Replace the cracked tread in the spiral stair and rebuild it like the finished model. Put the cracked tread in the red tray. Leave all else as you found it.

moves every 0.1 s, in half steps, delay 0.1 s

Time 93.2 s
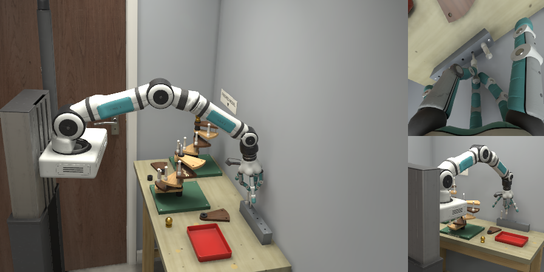C522 R568719640517598507594482528006t500490646i597468642m506509646r492510646l400468640e466613623

R498510499
R499508497
R499506497
R501508498t499524482m485482484r516478481
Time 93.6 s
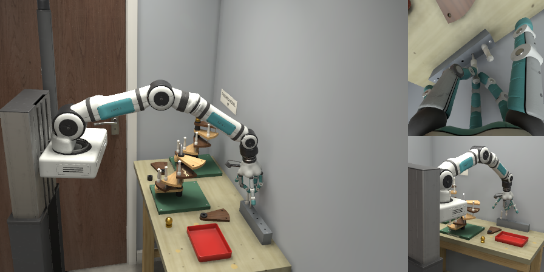C522 R568721640517598507594482528006t500490646i597468642m506509646r492510646l400468640e467614623

R501510498
R500510500
R500508500
R501508498
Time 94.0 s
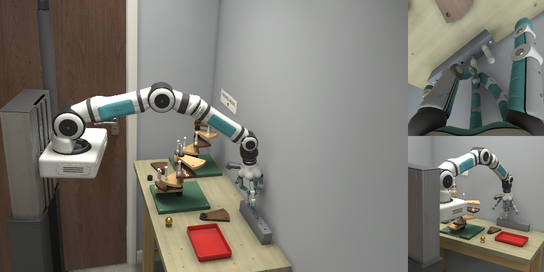C522 R569724641517598507594482528007t500490646i597468642m506509646r492510646l400468640e467617623

R501508498
R501508498
R499510497
R499510497
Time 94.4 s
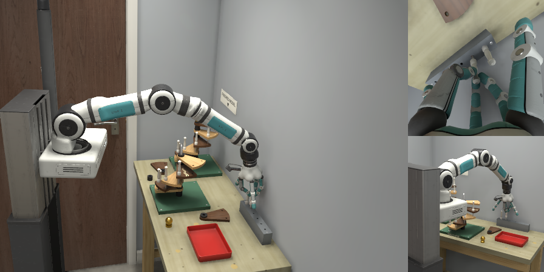C522 R569726641517598507594482528007t500490646i597468642m506509646r492510646l400468640e468619623

R499508497
R498508499
R498510499
R500510500
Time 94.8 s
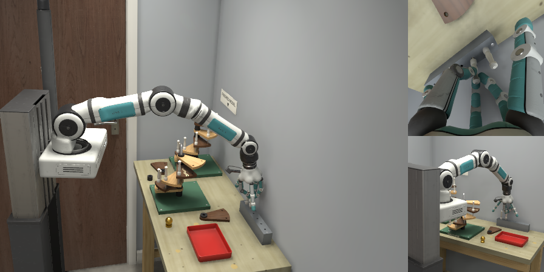C522 R569728641517598507594482528007t500490646i597468642m506509646r492510646l400468640e469620623

R499508497
R499508497
R499510497
R498508499t499524482r517478480
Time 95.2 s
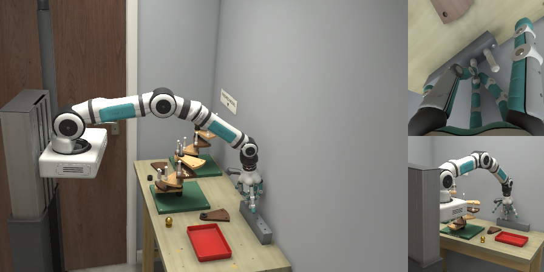C522 R570731641517598507594482528007t500490646i597468642m506509646r492510646l400468640e469622623

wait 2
Rt499524483
Rt499524483
R499500497t499513492m492490493r509488491
R499498497t500500499m500499500r500499500
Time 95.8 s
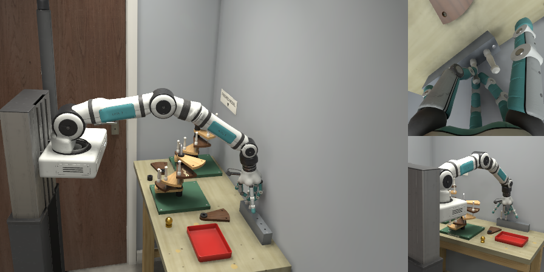C522 R570731641517598507594482528007t500490646i597468642m506509646r492510646l400468640e469622623

Rt500499500m500501500r500501500
hold
Rt500500499m500500499r500500499
Rt500499499m501501499r500500499
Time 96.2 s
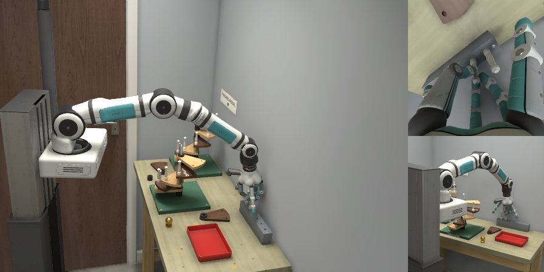C522 R570731641517598507594482528011t500488646i597468642m507511647r491512647l400468640e469622623

Rt500495499i501500499m503504499r497503499l499500499
Rt500493501i508498494m504505500r496505500l493498495
Ri512496491r497504500l492497494
R496494498i511496492m502502501r499501501l492497493
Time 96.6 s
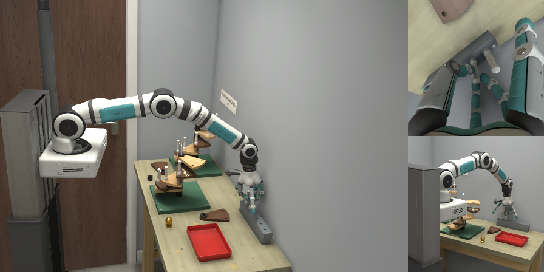C522 R570731641517598507594482528021t500482646i601467639m510515646r488515646l397467638e469622623

R496476498i508497493l494498495
R496452498t500498500m502502500r500501500
R487430501499500502500t500495500i504499496m504505500r497504500
R471420507498500504500t500492500i504499496m505507500r495507500l496499496
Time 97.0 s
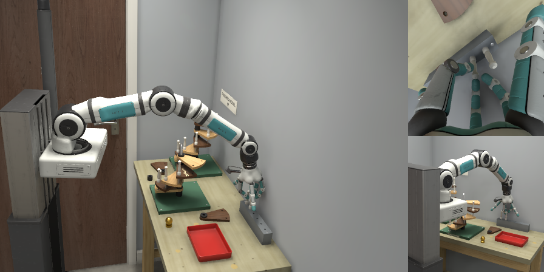C522 R569722641517598506594482528027t500478646i609464633m513517646r487517646l390464632e467615623

R446418519499500506500t500490500i503499498m506509500r494509500
R423426524499500508500t500489500m507509500r493510500l497499497
R410430527499500508500t500489500i503499497m507510500r493510500l497499497
R409432531499500508500t500489500m507510500r493510500
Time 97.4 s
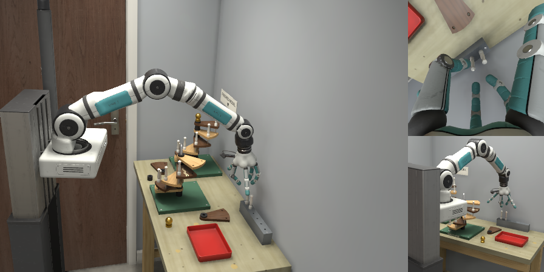C522 R557708645513599506595486528050t500467646i611464631m519526646r481526646l390464632e458596625

R407436530499500508500t500489500m507509500r493509500l497499497
R404444531498500510500t500489500m507509500r493509500
R402454532500500511500t500489500m507509500r493509500
R399464533500500511500t500489500m507510500r493510500
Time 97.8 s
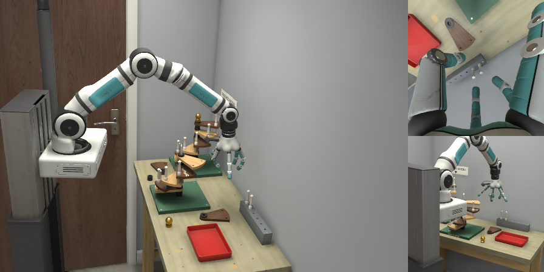C522 R537696652508600504596491528078t500452647i612463629m527538646r472538647l389464631e444580627

R395474533499500508500t500489500m507510500r493510500
R392482534499500508500
R398490535501500509500
R411496530501500509500
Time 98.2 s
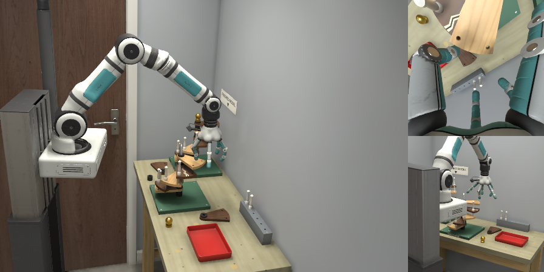C522 R512691661502600504596497528103t500440647i612463629m535548646r465548647l389464631e432570629

R440510518499500508500
R468522508
R488520502
hold
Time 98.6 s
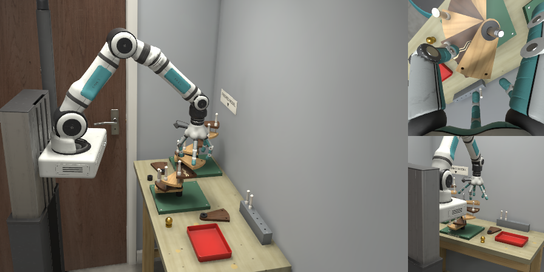C522 R503694664498600503596501528104t500440647i612463629m535549646r464549646l389464631e430569630

hold
hold
R499516497501500503500
R501534498
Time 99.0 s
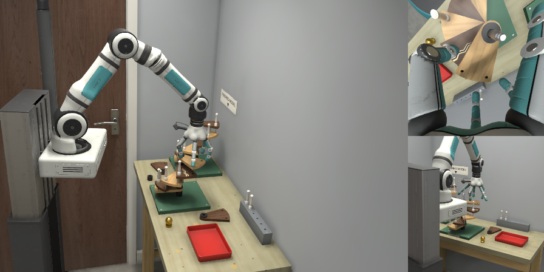C522 R503694664498600503596501528104t500440647i612463629m535549646r464549646l389464631e431570630

R501540498
R499534497
R496518498
hold
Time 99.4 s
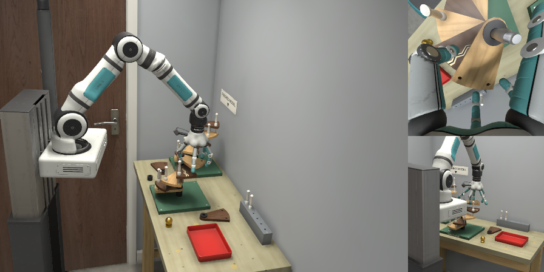C522 R504703664497600504596502528104t500440647i612463629m535549646r464549646l389464631e434573632

R499498497
R499498497t500502500m499498500r501499500l498499498
Rt500505500m497496500r503496500
Rt500505500
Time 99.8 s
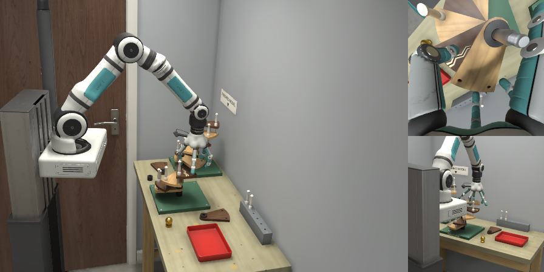C522 R504703664497600504596502528103t500441647i612463629m535548646r465548646l388464630e434573632

Rt500505500m497496500r503496500
Rt500505500m497496500r503496500
Rt500505500m497496500r503496500
Rt500505500m497496500r503496500
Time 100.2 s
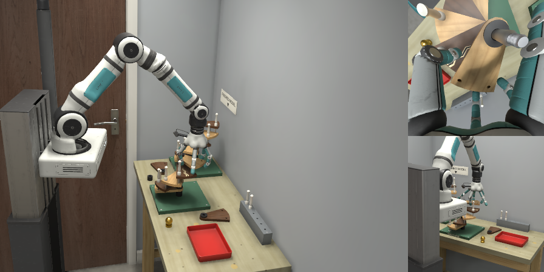C522 R504703664497600504596502528090t500448647i612463629m531543646r468543647l387463629e434573632

Rt500505500m497496500r503496500
Rt500505500m497496500r503496500
Rt500505500m497496500r503496500
Rt500499500m500501500r503496500
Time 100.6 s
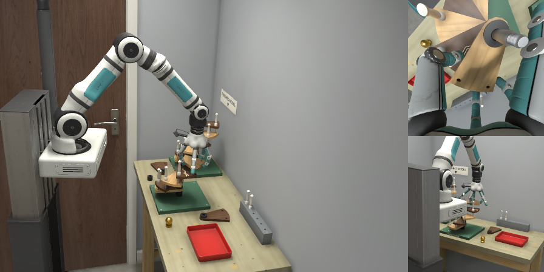C522 R504703664497600504596502528080t500452647i612463629m529540646r472538647l387463629e434573632

Rt500504499m498497500r502498500
Rt500513497i496501504m494491498r506492498l503501502
Rt500521494i494502505m490486496r510487496l506502505
Rt500521493i494502505m489485495r511485495l508503507
Rt500521493i494502505m488484495r511484495l506502505
Ri494502505l503501502
